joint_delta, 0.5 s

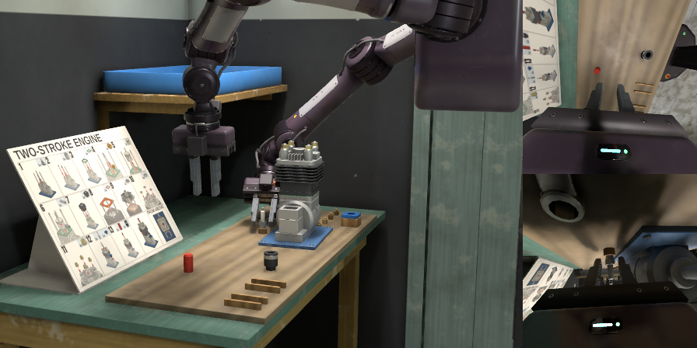R joints 68 32 -128 39 -8 73 -143, 532 -228 42, -18 79 -58, -97 -23 -1, 30. L joints 102 28 -119 90 -60 13 -114, 522 118 183, 1 -11 -99, -100 -5 0, 26. Torso joints 809. Base. Camera -92 1473 475, 34 -92 -17, -94 -35 0

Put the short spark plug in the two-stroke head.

R503501498504499497500482 B500500500
